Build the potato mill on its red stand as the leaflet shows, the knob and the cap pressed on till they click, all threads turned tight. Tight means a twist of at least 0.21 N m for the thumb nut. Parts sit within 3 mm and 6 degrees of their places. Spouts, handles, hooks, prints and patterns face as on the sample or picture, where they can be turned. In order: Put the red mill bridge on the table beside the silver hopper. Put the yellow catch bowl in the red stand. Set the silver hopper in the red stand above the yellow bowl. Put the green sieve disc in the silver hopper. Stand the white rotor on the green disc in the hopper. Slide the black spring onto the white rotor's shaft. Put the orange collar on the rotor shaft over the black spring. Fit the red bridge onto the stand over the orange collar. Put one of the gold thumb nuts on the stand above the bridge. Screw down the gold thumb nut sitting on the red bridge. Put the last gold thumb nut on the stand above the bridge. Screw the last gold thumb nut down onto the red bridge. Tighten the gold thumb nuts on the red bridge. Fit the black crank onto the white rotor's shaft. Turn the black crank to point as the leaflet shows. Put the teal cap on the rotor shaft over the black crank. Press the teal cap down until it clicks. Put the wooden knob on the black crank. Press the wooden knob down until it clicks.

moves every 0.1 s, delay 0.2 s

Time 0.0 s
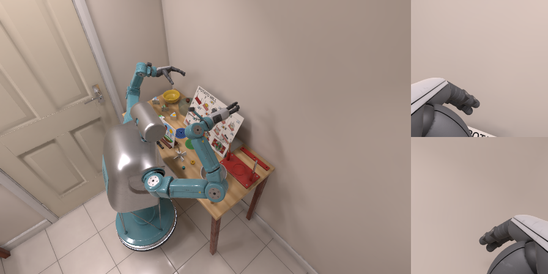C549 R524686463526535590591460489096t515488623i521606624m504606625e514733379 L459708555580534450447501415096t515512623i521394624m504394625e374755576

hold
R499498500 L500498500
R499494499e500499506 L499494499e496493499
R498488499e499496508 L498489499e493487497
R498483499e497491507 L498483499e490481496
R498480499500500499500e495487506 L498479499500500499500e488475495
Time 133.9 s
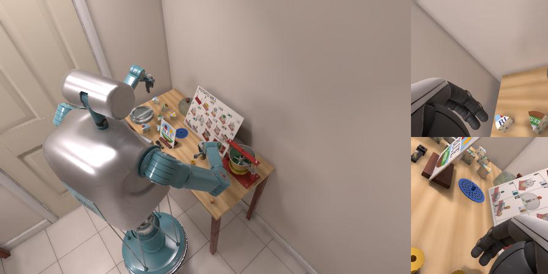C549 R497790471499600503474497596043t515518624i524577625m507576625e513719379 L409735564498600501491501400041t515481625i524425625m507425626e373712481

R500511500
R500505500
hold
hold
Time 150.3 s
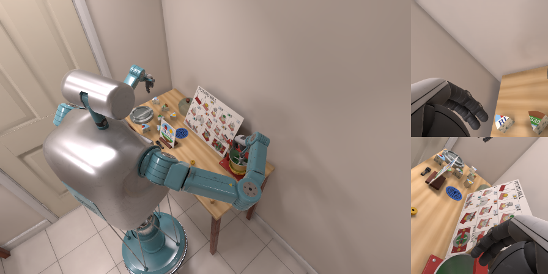C549 R543741439499600503458497590043t515517625i524576626m507576626e536688349 L409735564498600501491501400041t515481625i524425625m507425626e373712481

R460531515500496500500
R461532515501497500500
R461532514501497500500
R460532514500497500500e490519517
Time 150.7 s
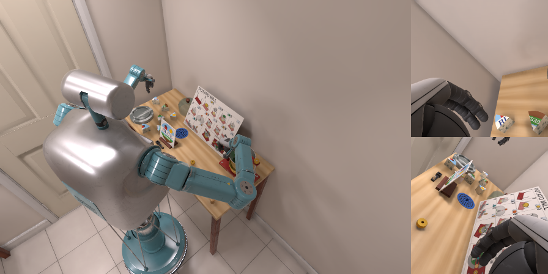C549 R525754446499600502453497588043t515517625i524576626m507576626e534696354 L409735564498600501491501400041t515481625i524425625m507425626e373712481

R460531515500497500500
R461531515500497500500
R461532514500497500500
R461531514500497500500
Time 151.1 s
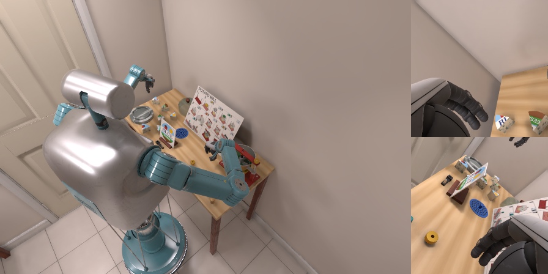C549 R508768452499600503449497586043t515517625i524576626m507576626e529704361 L409735564498600501491501400041t515481625i524425625m507425626e373712481

R461530514501497500500
R465528513500497500500
R471523511500497500500
R479517508
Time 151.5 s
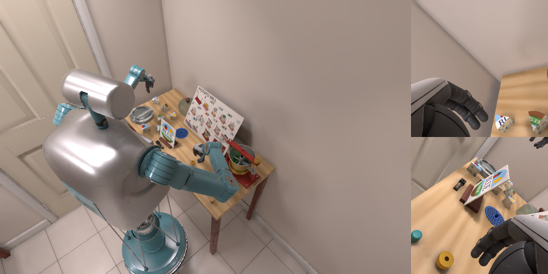C549 R491782458498600503445497583043t515517625i524576626m507576626e521714370 L409735564498600501491501400041t515481625i524425625m507425626e373712481

R487511505
R494505502
hold
hold
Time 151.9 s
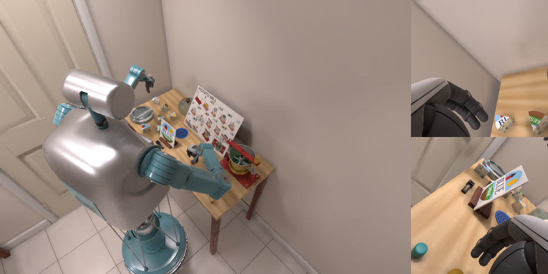C549 R483788462498600502443497582043t515517625i524576626m507576626e515719376 L409735564498600501491501400041t515481625i524425625m507425626e373712481

R500500500
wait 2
R499506500
R499512500500499500500
R499518500
R499520501
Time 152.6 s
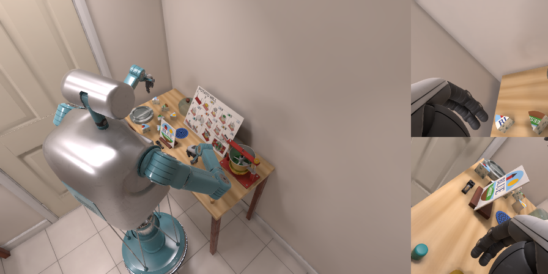C549 R482789462498600503443497582043t515517625i524576626m507576626e514720376 L409735564498600501491501400041t515481625i524425625m507425626e373712481

R499516500
R500511500
hold
hold
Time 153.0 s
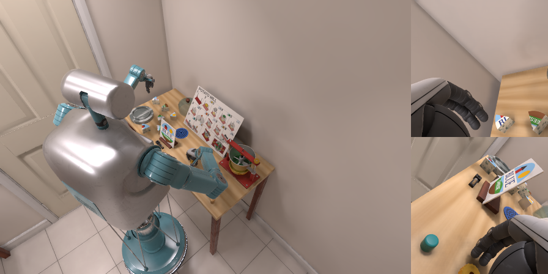C549 R482797462498600502442497582043t515517625i524576626m507576626e511722378 L409735564498600501491501400041t515481625i524425625m507425626e373712481

R501500500
hold
Rt500503500i500496500m500496500
Rt500509500i500491500m500491500
Rt500504499i500498499m500498499
Rt501514497i499493498m499494497
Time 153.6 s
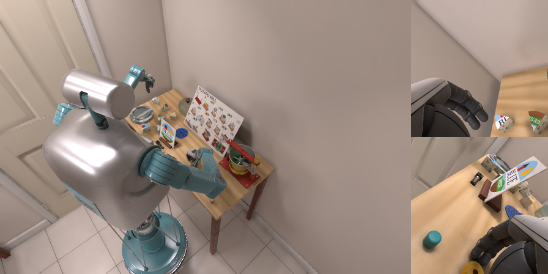C549 R482798462498600503442497582042t515518625i524575626m507575626e510722378 L409735564498600501491501400041t515481625i524425625m507425626e373712481

Rt500503500i500495500m500495500
Ri500497501m500496501
Rt499497501i500502501m500502501
Rt501511497i499497499m500498498
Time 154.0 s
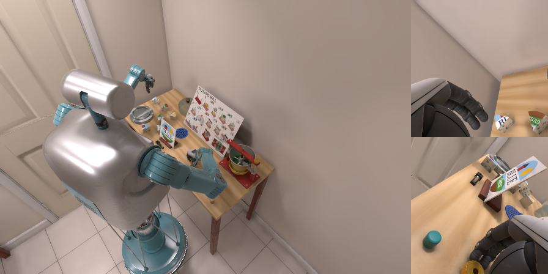C549 R482798462498600503442497582025t516528623i523568625m506568624e510722378 L409735564498600501491501400041t515481625i524425625m507425626e373712481

Rt502525492i499488496m499489495
Rt503530489i498484495m499485494
Rm499485495
hold
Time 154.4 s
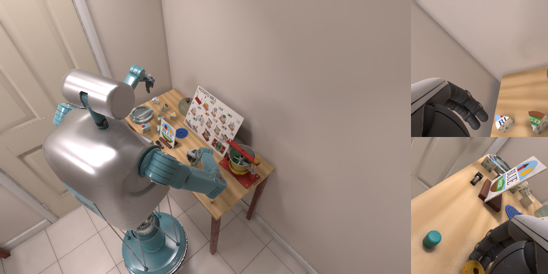C549 R482798462498600502442497582022t516530623i523567625m506567624e510722378 L409735564498600501491501400041t515481625i524425625m507425626e373712481

Rt502528489
Rt502526490i499487496
Rt501523492i499488497m500488496
R500499500t501518494i499491498m500490497
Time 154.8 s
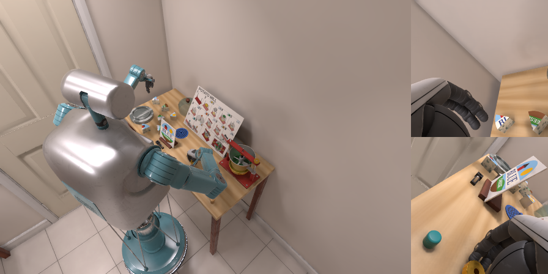C549 R482798462498600502442497582020t516531624i523565625m505566625e510722378 L409735564498600501491501400041t515481625i524425625m507425626e373712481

R500493500t500516495i499492498m501492497
R502486500t500513496i499494498m501493497
R509478501t500511497i499495498m500494497
R517471502500499500500t500509498i499496499m500495498
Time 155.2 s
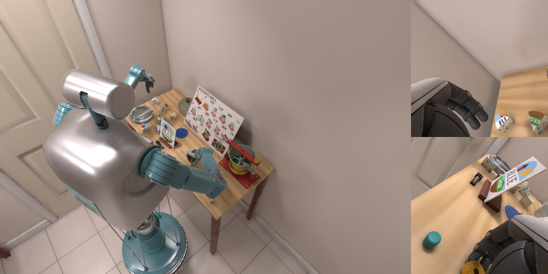C549 R482797462498600503442497582020t516530624i524565625m506566625e511722378 L409735564498600501491501400041t515481625i524425625m507425626e373712481

R525465503t500510497m500494498
R532462503500498500500t501516495i499493498m500492497
R537462503500498500500t501517495
R539463504500498500500t501518495i499491498m499490497
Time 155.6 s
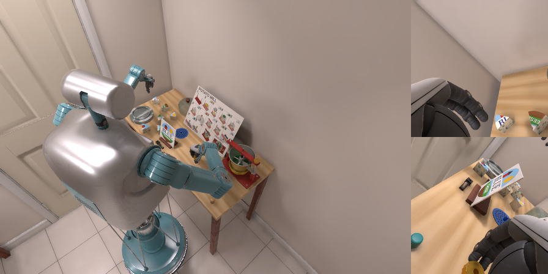C549 R489785462499600503442497581022t515529624i524566625m507566625e517717376 L409735564498600501491501400041t515481625i524425625m507425626e373712481

R539464504500498501500t501519494
R540465504500498501500m499489497
R541466504500497500500t501517495m500490497
R540465504t500514496i499493498m500492497
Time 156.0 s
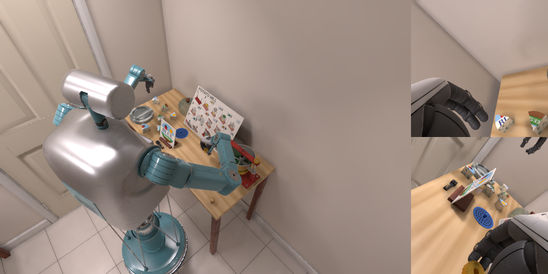C549 R505769464498600503439497579021t515530624i524565625m506566625e525709375 L409735564498600501491501400041t515481625i524425625m507425626e373712481

R540465504499498500500t500512496i499494498m500493497
R539466504499498500500t500510498i499496499m500494498
R535470504500498500500t500508498i499497499m500495498
R530475503t500509498
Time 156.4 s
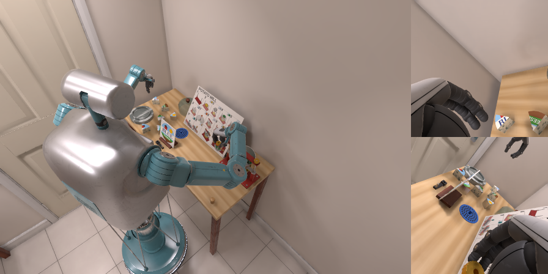C549 R523754465498600502437497577021t515529624i524565625m506566625e529701378 L409735564498600501491501400041t515481625i524425625m507425626e373712481

R522481502500499500500
R514488501
R506494501
R501498501500500499500
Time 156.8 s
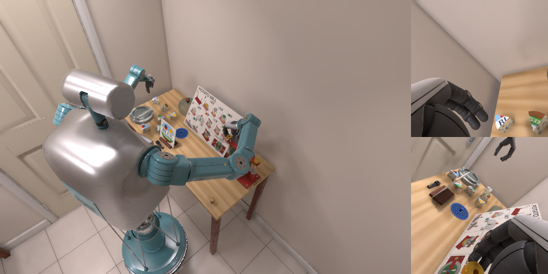C549 R536743467497600503435496576022t515529624i523565625m506566625e531694383 L409735564498600501491501400041t515481625i524425625m507425626e373712481

Re502497499
hold
hold
hold
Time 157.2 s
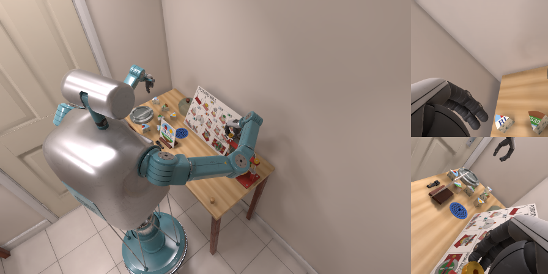C549 R538741467498600503434497575022t515529624i523565625m506566625e531693384 L409735564498600501491501400041t515481625i524425625m507425626e373712481

hold
R501503499
R501505499501500499500
R500506499
R500505499
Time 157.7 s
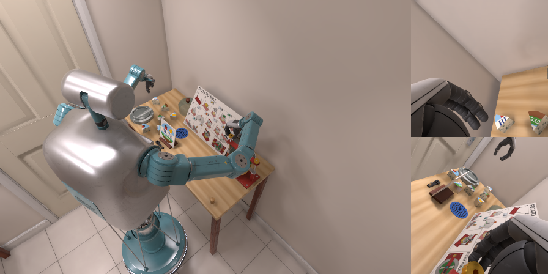C549 R538742467498600503435497576022t515529624i523565625m506566625e531693384 L409735564498600501491501400041t515481625i524425625m507425626e373712481

R500505499
R499506500
R500506500
R500506500
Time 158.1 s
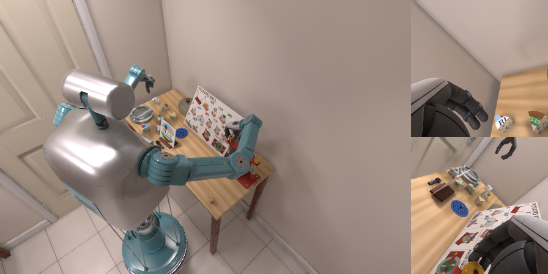C549 R538744466499600503435497576022t515529624i523565625m506566625e531694383 L409735564498600501491501400041t515481625i524425625m507425626e373712481

R500505500
R500506500
R500506500t501510497m500494498
R500505500
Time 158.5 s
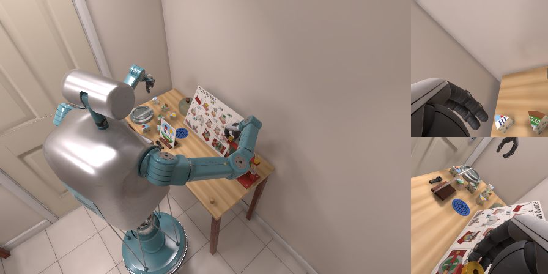C549 R538747466499600503434497575022t515529624i523565625m506566625e530695384 L409735564498600501491501400041t515481625i524425625m507425626e373712481

hold
R500501500t500512497i499495499m500493498
Rt501515496i499493498m500492497
Rt501516495m500491496
Rt500511497i499495499m500494498
Rt500503500i500499500m500498500
Rt500499500i500501500m500501500
Rt500498500i500502500m500502500
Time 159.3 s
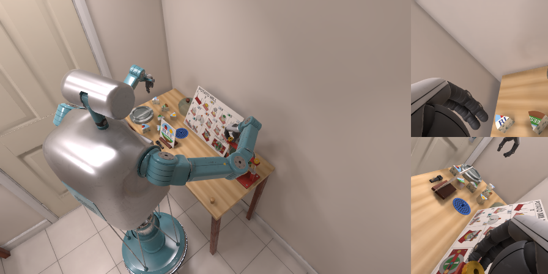C549 R538748467499600504434497575022t515529624i524566625m507567625e530696384 L409735564498600501491501400041t515481625i524425625m507425626e373712481

Rt500498500i500502500m500502500
Rt500498500i500503500m500502500
Rt500494500i500506500m500506500
Rt500493500i500506500m500506500
Rt500494500i500505500
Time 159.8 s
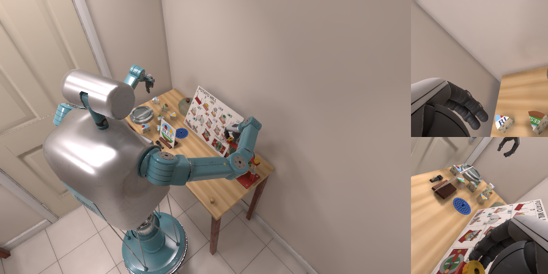C549 R538749467499600503434497575027t515526624i524569625m507569625e530696384 L409735564498600501491501400041t515481625i524425625m507425626e373712481

Rt500496500
hold
hold
hold
R500499500
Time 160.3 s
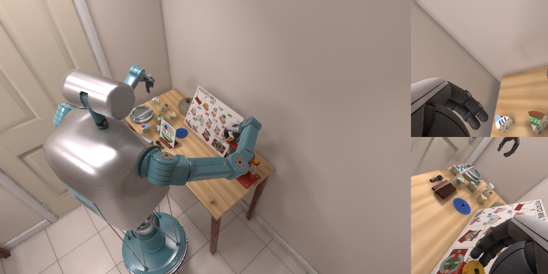C549 R538749467499600503434497575040t515519624i524575625m507575625e530696384 L409735564498600501491501400041t515481625i524425625m507425626e373712481

hold
R500498500
hold
R500499500
hold
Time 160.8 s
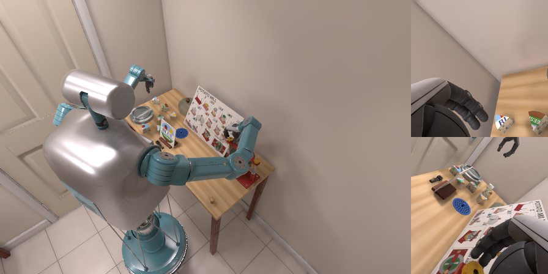C549 R538748467499600503434497575040t515519624i524575625m507575625e530696384 L409735564498600501491501400041t515481625i524425625m507425626e373712481

hold
R487501504498500499500
R475502508497500499500
R475502512498500499500
R482501516499500500500
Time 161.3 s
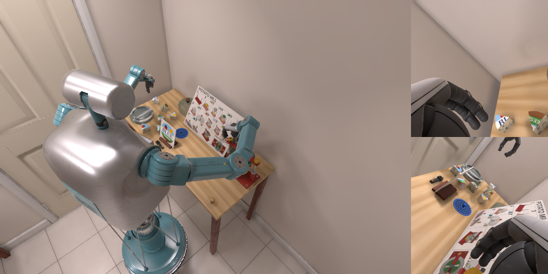C549 R534748468500600502434499576042t515518624i524575625m507575625e530696384 L409735564498600501491501400041t515481625i524425625m507425626e373712481

R493500520t499506500
R504500521t497507500
R514500516t494506499
R521501507t493502499
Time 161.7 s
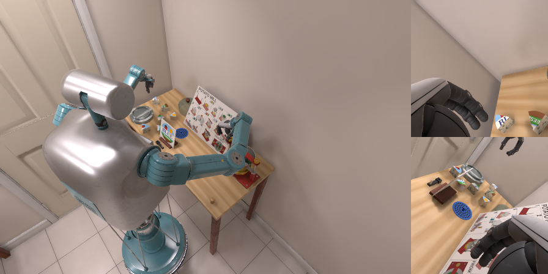C549 R528749474500600500435500576042t520518625i524575625m507575625e527696389 L409735564498600501491501400041t515481625i524425625m507425626e373712481

R522501495t494499500
R517501486t495495500
R508502480t498493501
R498502479t501491501
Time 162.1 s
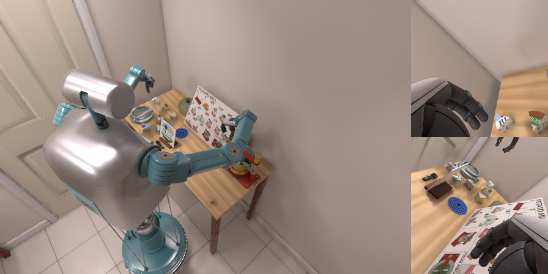C549 R536748476500600500435500576033t513526623i524575625m507575625e525694396 L409735564498600501491501400041t515481625i524425625m507425626e373712481

R488501483t504492501e509504475
R480500491t508496501
R479500503t510501501
R483500514t508506501
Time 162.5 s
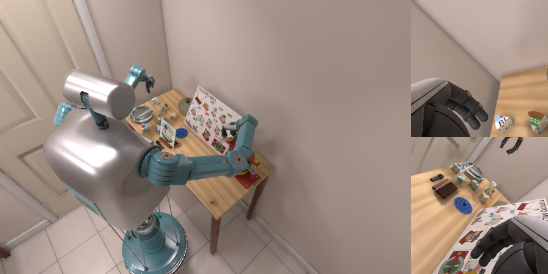C549 R534749469501600500435500576046t508513624i524575625m507575625e529695387 L410735564498600501491501400041t515481625i524425625m507425626e373712481

R492500520t505509500
R503500521t500510500
R513500516t496509499
R521501508t493505499
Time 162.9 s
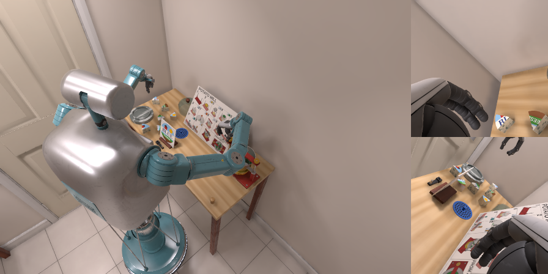C549 R529749474500600500435500576044t523515625i524575625m507575625e527696389 L409735564498600501491501400041t515481625i524425625m507425626e373712480

R522501496t492500500
R518501486t493495500
R509502479t495492501
R498502477t499489501
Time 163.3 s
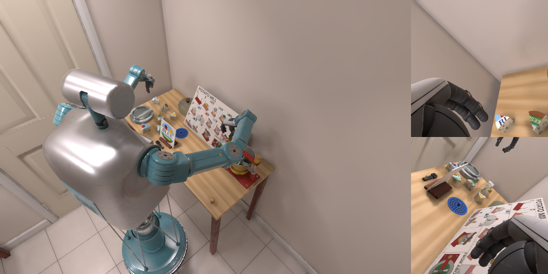C549 R535749476500600500435500576031t515528623i524575625m507575625e525694396 L409735564498600501491501400041t515481625i524425625m507425626e373712481

R487501482t504489502
R480501491t509494501
R479501503t510500501
R483500513t508505500
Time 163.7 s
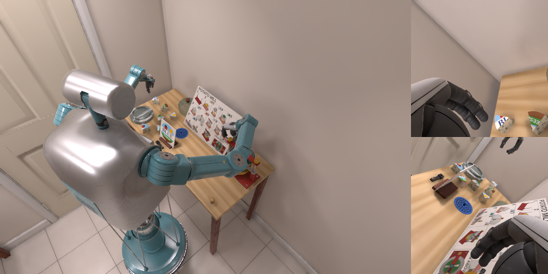C549 R534749469501600500434500576047t508513624i524575625m507575625e529696387 L410735564498600501491501400041t515481625i524425625m507425626e373712481

R492500520t505508500
R503500521t501510500
R513500516t496510500
R521501508
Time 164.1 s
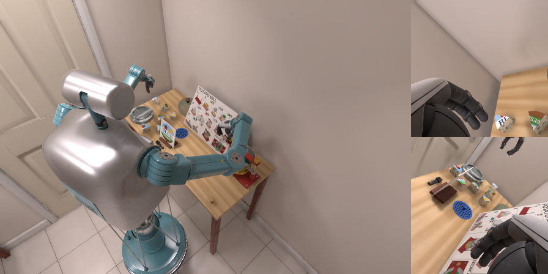C549 R529749474500600500435500576046t523514625i524575625m507575625e527697389 L409735564498600501491501400041t515481625i524425625m507425626e373712480

R522501496t491501500
R518501486t492496500
R510502479t494492500
R499502477t498488501e512504472
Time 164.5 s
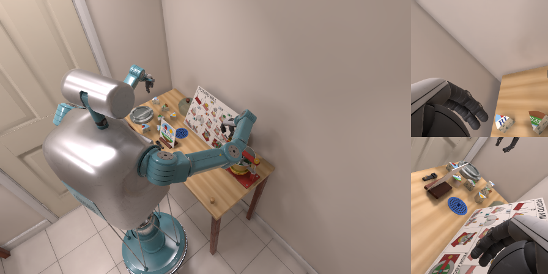C549 R535749476500600500435500576030t516529623i524575625m507575625e525694396 L409735564498600501491501400041t515481625i524425625m507425626e373712481

R488502481t503488501
R479501490t509492501
R478500503t511498501
R483500514t509504501
